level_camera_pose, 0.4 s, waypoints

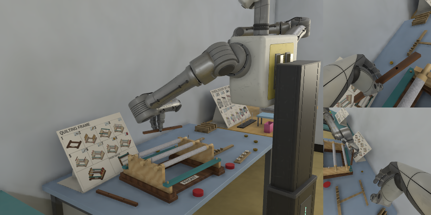R 371 206 1984, 0 100 0, -100 1 8, 31, tips 15 27 134, 25 74 136, 6 74 136, -11 74 131. L -28 517 1737, 0 100 0, 43 0 -90, 13, tips 16 -35 134, 25 -65 136, 6 -65 135, -11 -64 131. Base. Camera 739, -1 22 98, 100 3 0
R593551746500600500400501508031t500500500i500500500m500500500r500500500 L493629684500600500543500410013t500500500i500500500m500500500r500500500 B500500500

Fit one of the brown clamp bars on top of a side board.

R593552746501600500400501508031t500499500m500499500 L511626683500600499499499400001t498485495i499508497m499505498r500502499
